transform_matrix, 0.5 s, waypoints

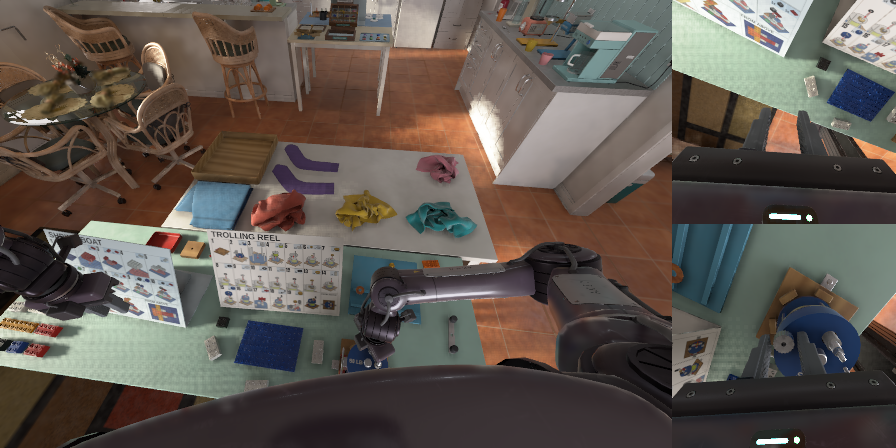R 253 -120 136, 1 0 -100, -95 -30 -1, 31. L 369 451 322, 0 0 -100, 4 -100 0, 31. Base. Camera 128 -9 853, 60 -9 -79, -15 -99 0
right matrix: 0.304 -0.953 0.006 0.253 -0.953 -0.304 0.001 -0.120 0.001 -0.006 -1.000 0.136; gripper: 0.031
left matrix: 0.999 0.043 0.004 0.369 0.043 -0.999 0.002 0.451 0.004 -0.002 -1.000 0.322; gripper: 0.031
base: 0.000 0.000 0.000

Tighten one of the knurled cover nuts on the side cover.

right matrix: 0.989 -0.146 0.000 0.252 -0.146 -0.989 0.001 -0.119 0.000 -0.001 -1.000 0.136
left matrix: 0.999 0.043 0.003 0.369 0.043 -0.999 0.002 0.451 0.003 -0.002 -1.000 0.322
